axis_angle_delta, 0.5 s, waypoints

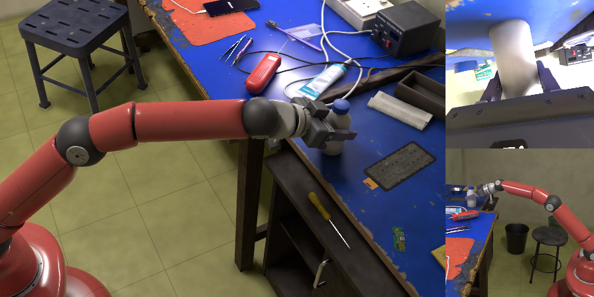R 187 -807 804, 31 -85 -42, 94 35 0, 55. Camera -529 -531 1524, 67 -2 -74, -3 -100 0

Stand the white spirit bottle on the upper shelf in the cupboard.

position: -0.2 0.3 1.5; rotation: -0.53 0.84 -0.07 0.1; gripper: 5.1
